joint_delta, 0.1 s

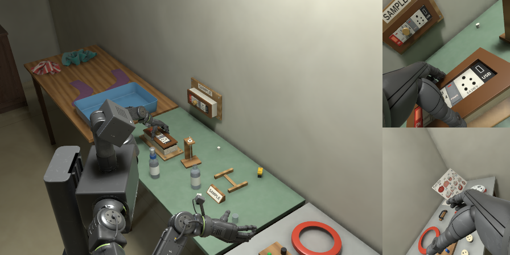R joints 57 75 -34 139 49 -64 134, 494 -212 406, 58 72 -37, 75 -65 -9, 81, tips 13 -10 103, 18 89 104, 3 90 105, -11 90 102, -24 88 86. L joints 102 126 -120 69 120 -37 -37, 152 749 66, 8 -6 -99, -82 -57 -3, 81, tips 12 13 102, 17 -87 105, 4 -86 106, -11 -86 102, -23 -82 89. Torso joints 709. Base. Camera 384 -1130 1378, -3 83 -56, 100 1 -4

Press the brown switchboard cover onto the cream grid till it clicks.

R500501500500500501500500 L500501500500500499499491t498484503i500508502m500505500r500504501l500499500 B500500500
